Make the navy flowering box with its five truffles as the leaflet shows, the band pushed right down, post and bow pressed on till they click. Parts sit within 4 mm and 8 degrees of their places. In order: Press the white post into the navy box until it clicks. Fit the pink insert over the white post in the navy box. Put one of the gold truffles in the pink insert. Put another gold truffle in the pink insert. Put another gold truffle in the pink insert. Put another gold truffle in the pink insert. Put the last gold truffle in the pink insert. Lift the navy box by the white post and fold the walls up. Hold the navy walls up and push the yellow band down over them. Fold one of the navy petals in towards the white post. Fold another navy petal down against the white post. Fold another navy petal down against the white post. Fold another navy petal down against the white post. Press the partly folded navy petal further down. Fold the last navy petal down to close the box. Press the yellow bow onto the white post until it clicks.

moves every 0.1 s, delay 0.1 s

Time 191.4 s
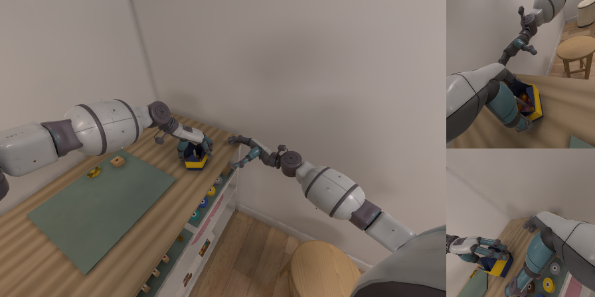C544 R510650399402519492492505600119t521473644i530642645m506643646e626629281 L470650395500600502404501471097t521499653i534379656m509384655e390562298 E476544

L500506500
L500507499
L500506500
L500507500
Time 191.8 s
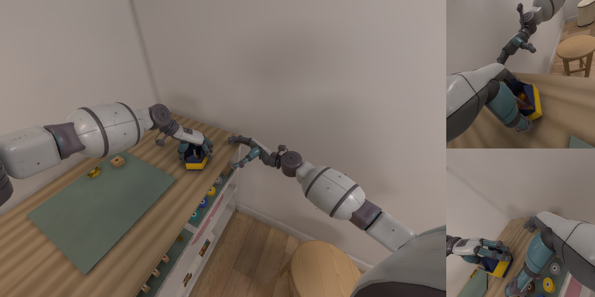C544 R510650399402519492492505600119t521473644i530642645m506643646e626629281 L470652395500600502404501471097t521498653i534379656m509384655e391563298 E476544

L500506500
L500506500
L500506500
L500506500
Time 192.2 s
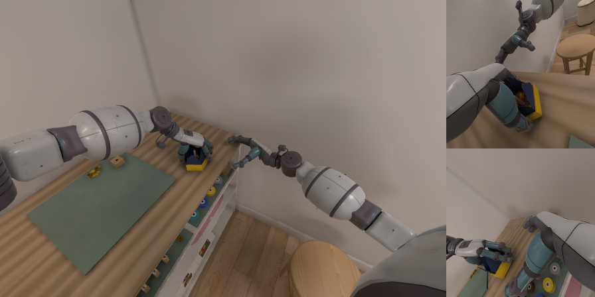C544 R510650399402519492492505600119t521473644i530642645m506643646e626629281 L470655395500600502404501471097t522499653i534379656m509384655e391565298 E476544

L500503500
L500500500
hold
hold
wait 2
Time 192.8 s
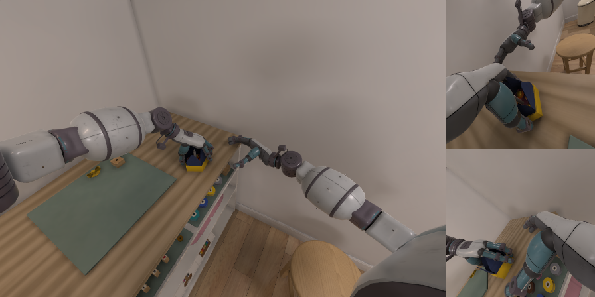C544 R510650399402519492492505600119t521473644i530642645m506643646e626629281 L470656395500600502404501471098t522499653i534379656m508384655e391566298 E476544

hold
L500501500
L500502500500499500500
L500504500
L499505500
hold
L500504500
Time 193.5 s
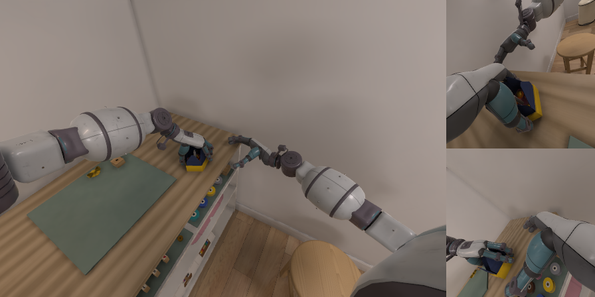C544 R510650399402519492492505600119t521473644i530642645m506643646e626629281 L470656396500600502404501471098t521499653i534379656m508384655e391566298 E476544

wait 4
L500501501
hold
hold
L500501500
hold
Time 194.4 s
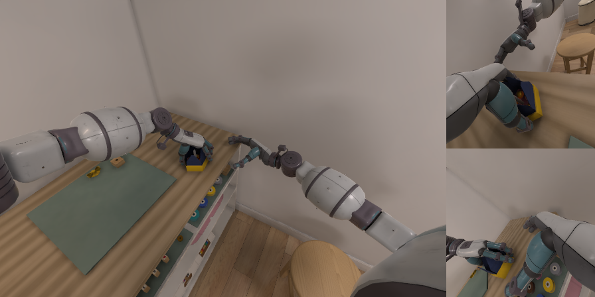C544 R510650399402519492492505600119t521473644i530642645m506643646e626629281 L470656396500600502404501471098t522499653i534379656m508384655e391566298 E476544

L500500500
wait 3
Lt500489501i499502501m501506500
Lt500498500i500501500m500502500
Lt500501500i500499500m500499500
hold
Lt500501500i500498499
Lt500501500i500499500m500499500
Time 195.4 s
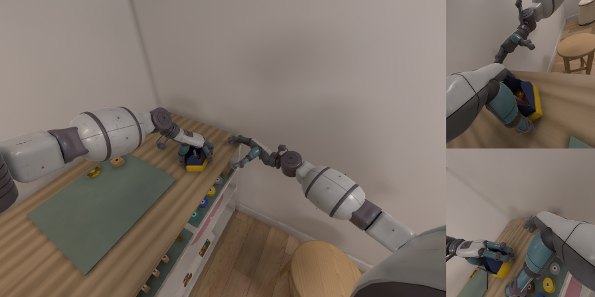C544 R510650399402519492492505600119t521473644i530642645m506643646e626629281 L470655396500600502404501471101t522501653i534378656m508382655e391566298 E476544

Lt500504500m500496500
Lt500508500i500497499m500490500
Lt500509500i500496499m501491500
Li500495499
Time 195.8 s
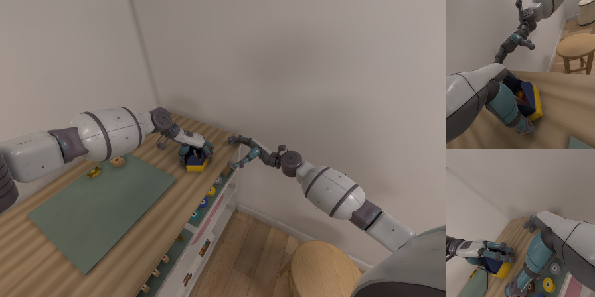C544 R510650399402519492492505600119t521473644i530642645m506643646e626629281 L470656396500600502404501471109t522506653i534376656m508378655e391566298 E476544

Lt500502500i500496499m501499500
hold
hold
L500497500
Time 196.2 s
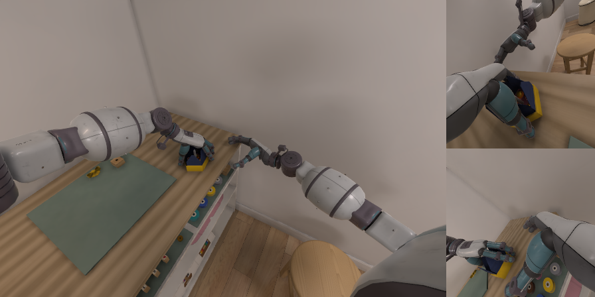C544 R510650399402519492492505600119t521473644i530642645m506643646e626629281 L470656396500600502404501471119t522512652i534371654m509372655e391566298 E476544

L499491500m500500499
L499479500i499499500
L499468500e494480501
L500458500499500500500e494473501
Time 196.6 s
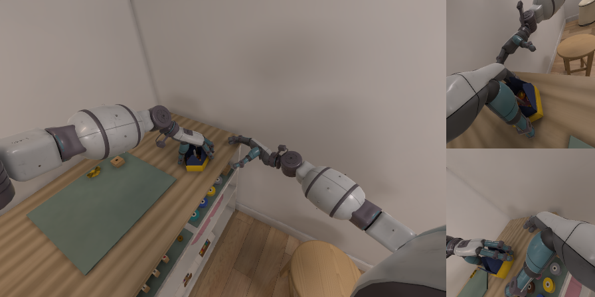C544 R510650399402519492492505600119t521473644i530642645m506643646e626629281 L470652395500600502404501471119t522511653i534371654m509373654e390564297 E476544

L501456500e496473502
L501458500e496476501
L500465501499500500500e497480500
L500476500
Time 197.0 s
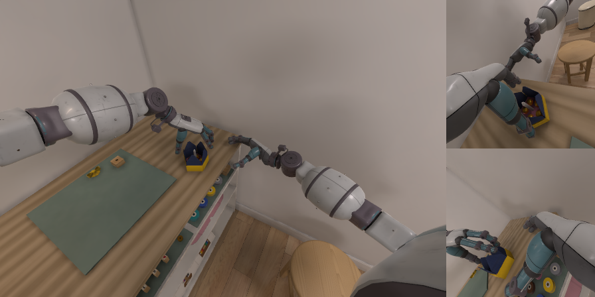C544 R510650399402519492492505600119t521473644i530642645m506643646e626629281 L470635395500600501404500471119t522511653i533372654m509372654e388553297 E476544

L500485500
L500494500499501500500
L499498501
hold
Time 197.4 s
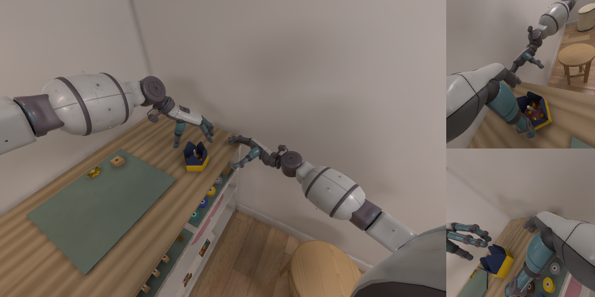C544 R510650399402519492492505600119t521473644i530642645m506643646e626629281 L470628395500600500404500471119t522511653i533372654m509372654e387549297 E476544

Li500499499
hold
Lm500503500
Lt500501500i496496499m498522496
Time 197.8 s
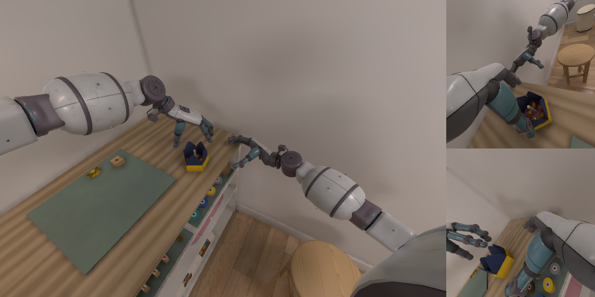C544 R510650399402519492492505600119t521473644i530642645m506643646e626629281 L470628395500600500404500471117t522511653i533375655m509372654e387550297 E476544

Lt500502500i492495498m497555479
Li492495498m499566451
Lt500502500i493498499m501547446
Lm502519462
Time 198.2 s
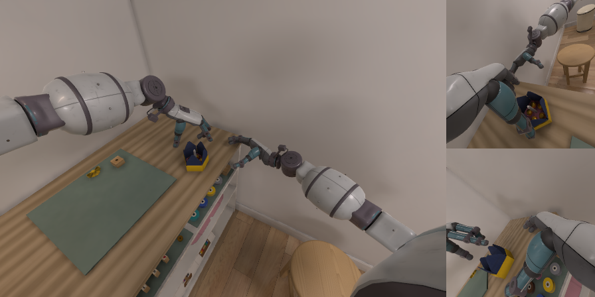C544 R510650399402519492492505600119t521473644i530642645m506643646e626629281 L470628395500600500404500471094t522513652i526371653m506427632e387550297 E476544

hold
Li499500500m500501495
Lm500500498
hold
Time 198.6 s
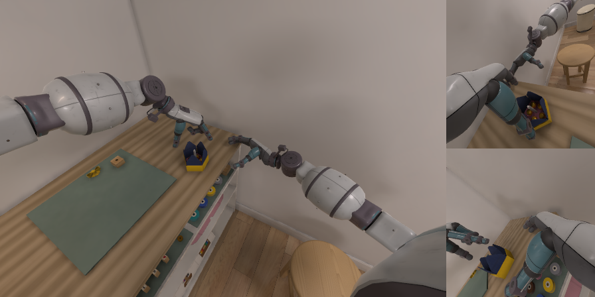C544 R510650399402519492492505600119t521473644i530642645m506643646e626629281 L470628395500600500404500471086t521514652i522370653m508446594e387550297 E476544

Lt500499500
L497500499t500496501i500504501
L492501497t500493502i500507502
L483502494500499500500t500491501i500509501
L474503492i500507501e483499487
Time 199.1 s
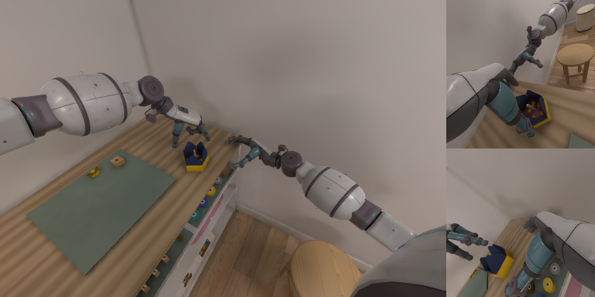C544 R510650399402519492492505600119t521473644i530642645m506643646e626629281 L468628395500600500404500471078t522509653i522376654m508445593e386550297 E476544

L465503489e479499484
L459503487t499500500e476500480
L460504487500500500500t500496501i500506501m500500498e476503479
L464504489t500499500i500499500m500500499e479503481
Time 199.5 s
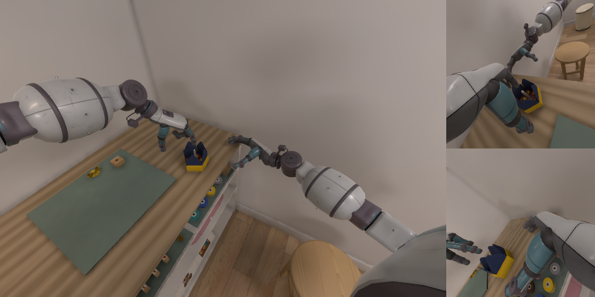C544 R510650399402519492492505600119t521473644i530642645m506643646e626629281 L454629390500600500404500471070t521504653i522382655m508445593e378550290 E476544

L473503491t500495500i499503500e485502486
L482502494t500492501i500506501m500500496
L491500497t500489501i500511501
Lt500504499i500496499m500500502
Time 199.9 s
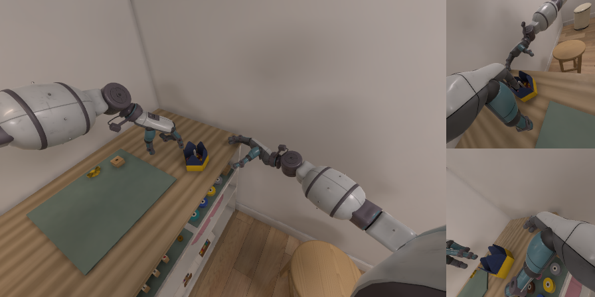C544 R510649399402519492492505600119t521473644i530642645m506643646e626629281 L444630387500600501404500470060t521497654i522387656m508445590e371551284 E476544

hold
hold
Lm500500501
L500501500t500501500
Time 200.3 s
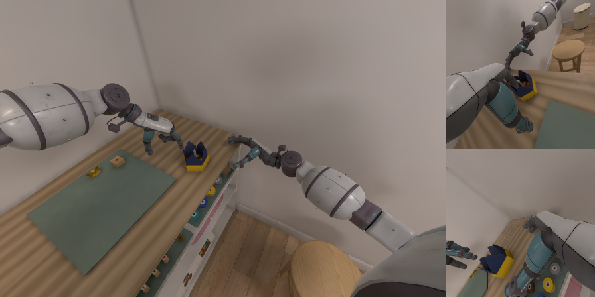C544 R510650399402519492492505600119t521473644i530642645m506643646e626629281 L443630387500600500404500471067t521501653i521382655m508445593e371551284 E476544

L501504501
L504507502
L508509503
L512508504
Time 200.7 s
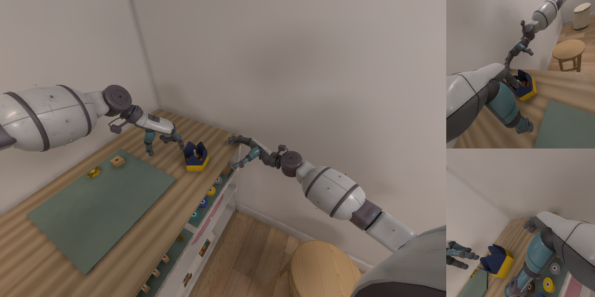C544 R510650399402519492492505600119t521473644i530642645m506643646e626629281 L444632388500600500404500471068t521502653i521382655m508446593e372552284 E476544

L514507504
L514508504
L511511504e508503507
L508515503
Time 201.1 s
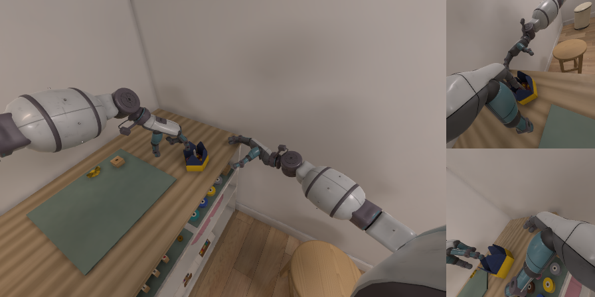C544 R510650399402519492492505600119t521473644i530642645m506643646e626629281 L450635389500600500404500471068t521502653i521382655m508446593e375554287 E476544

L504517502
L502519500
L500516500
L500511500
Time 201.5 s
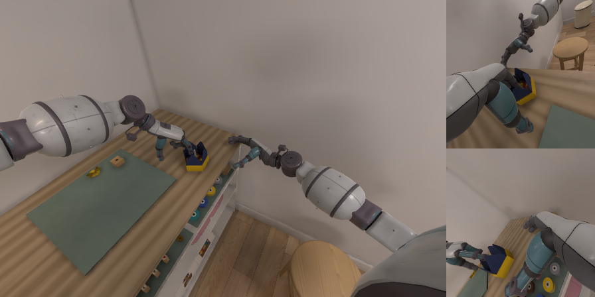C544 R510650399402519492492505600119t521473644i530642645m506643646e626629281 L451642390500600500404500471068t521502653i521382655m508446593e377557289 E476544

L500506500
L500501500
L500494500
L499486499e497488499
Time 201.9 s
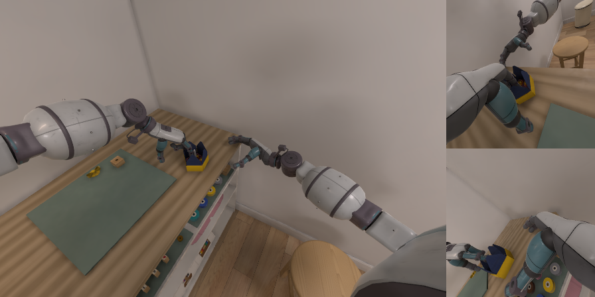C544 R510650399402519492492505600119t521473644i530642645m506643646e626629281 L451644390500600500404500471068t521502653i521382655m508446593e377559289 E476544

L498476500500499500500
L500470502500498500500
L510471509500495500500
L522478517500490500500e512481512
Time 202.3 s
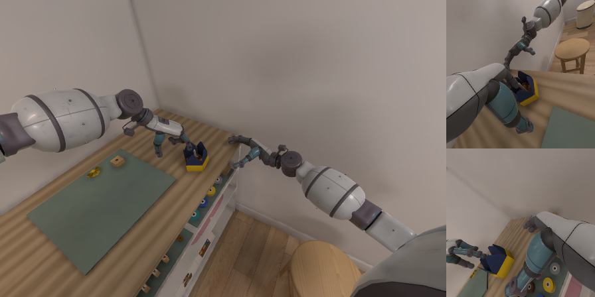C544 R510650399402519492492505600119t521473644i530642645m506643646e626629281 L451635390500600500405500469068t521502653i521382655m508446593e376554288 E476544

L537486529500485500500e525480522
L547494535500481500500e536481530
L554499539500479500500e544482532
L553500539501479501500e548481531
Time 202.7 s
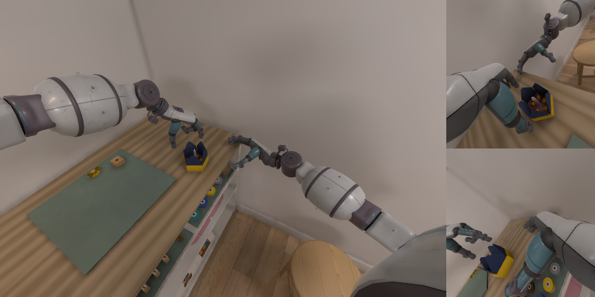C544 R510650399402519492492505600119t521473644i530642645m506643646e626629281 L464630400500600500412500452068t521502653i521382655m508446593e385547296 E476544

L549500536501480501500e550481529
L541502530501483500500e545485523
L527502521502489500500
L514502512502494500500
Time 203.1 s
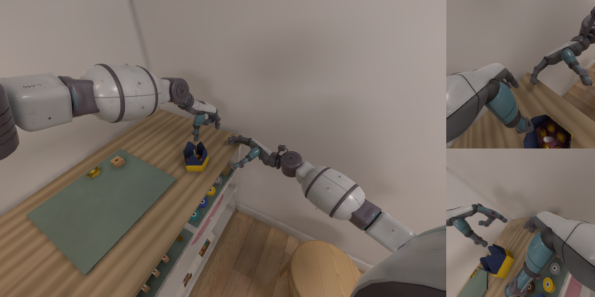C544 R510650399402519492492505600119t521473644i530642645m506643646e625630281 L485630415500600499430499429068t521502653i521382654m508446593e404541307 E476544

L504502505
L501500502501499500500
hold
hold
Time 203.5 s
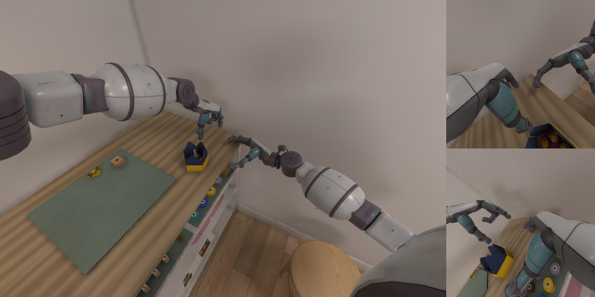C544 R510650399402519492492505600119t521473644i530642645m506643646e626629281 L487631417500600500432500426068t521502653i521382654m508446593e409540309 E476544

L500504499
L499507498
L496510494
L494508491
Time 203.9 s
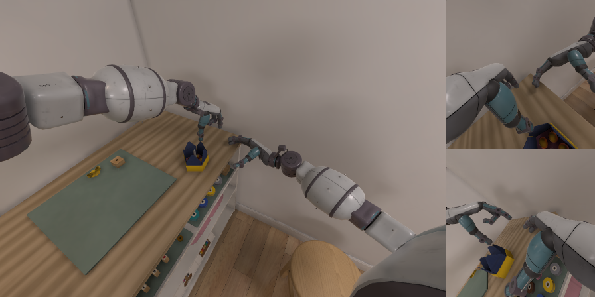C544 R510650399402519492492505600119t521473644i530642645m506643646e625629281 L487633416500600500432500427068t521502653i521382654m508446593e409540309 E476544

L491507488
L491507487
L492512489e491499496
L495515493
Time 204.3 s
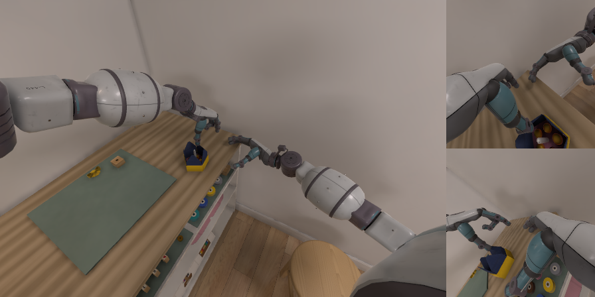C544 R510650399402519492492505600119t521473644i530642645m506643646e626630281 L484635412499600500432500426069t521503653i521382654m508446593e405540308 E476544

L498519496
L499521498
L499521499t501498501
L499524498t501496501
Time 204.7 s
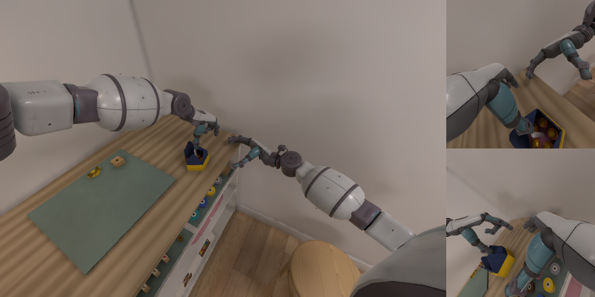C544 R510650400402519492492505600119t521473644i530642645m506643646e625630282 L483639411498600499432498426071t521505652i521382654m508446593e404541308 E476544

L498524499
L497522499t503494501
L496516499t504493502
L496509500e487503494
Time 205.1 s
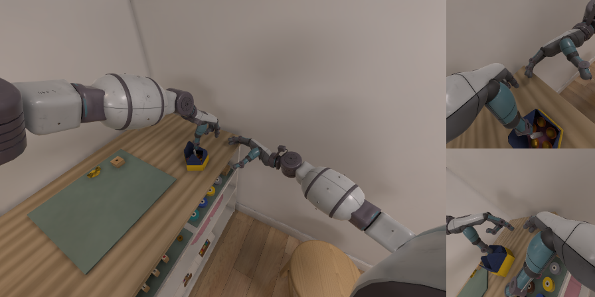C544 R510650399402519492492505600119t521473644i530642645m506643646e625630282 L483640411495600496432494427072t519506652i521382654m508446593e407542309 E476544

L497496500t505492502e486495494
L498484499505499495500e484487492
L496475490505495496500t504495501e477479487
L491473478503491498500t500501500e471474482
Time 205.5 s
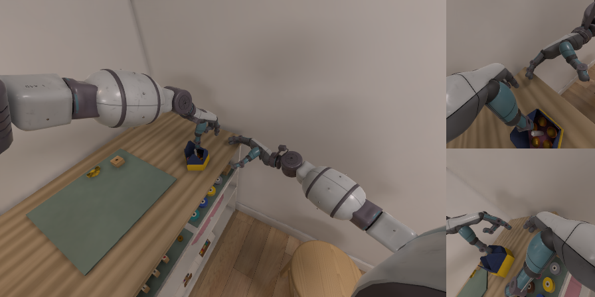C544 R510649399402519492492505600119t521473644i530642645m506643646e626629280 L483636409498600498433497426064t523498654i521382654m508446593e405538307 E476544

L487482463502487499500t498504499e467471478
L483493454500485499500e463479475
L480498449500483499500e456494470
L478498446500481499500e453505467
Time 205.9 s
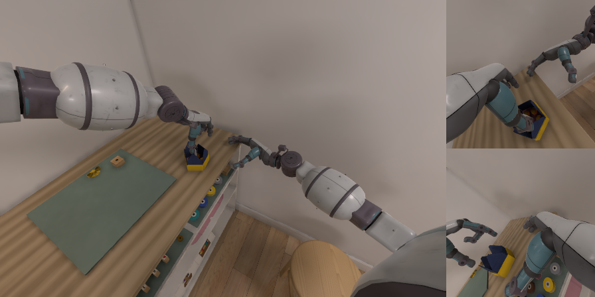C544 R510649399402519492492505600119t521473644i530642645m506643646e626629281 L477630395499600501447500415067t522501654i521382654m508446593e392528300 E476544

L477500444500481500500
L479500446499482500500
L483501456499485501500
L489503472499489501500e485503486
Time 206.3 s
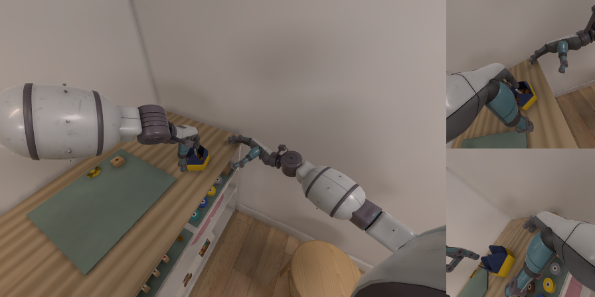C544 R510649399402519492492505600119t521473644i530642645m506643646e626629281 L468629373500600501471501404068t522502653i521382654m508446593e375530286 E476544

L494503486499494501500
L498503496
hold
hold
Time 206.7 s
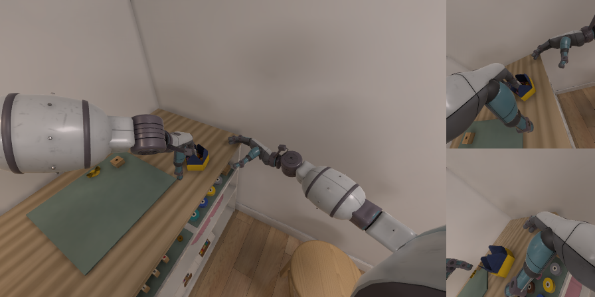C544 R510649399402519492492505600119t521473644i530642645m506643646e626629281 L466630368500600501478501402068t522502653i521382654m508446593e370531282 E476544

hold
L500503503
L501506506
L502510509
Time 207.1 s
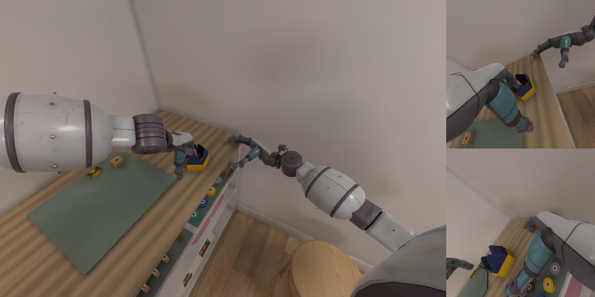C544 R510649399402519492492505600119t521473644i530642645m506643646e626629281 L466631369499600501478501402068t522502653i521382654m508446593e370531283 E476544

L502511511
L501510513
L499508515
L499512513e508505508
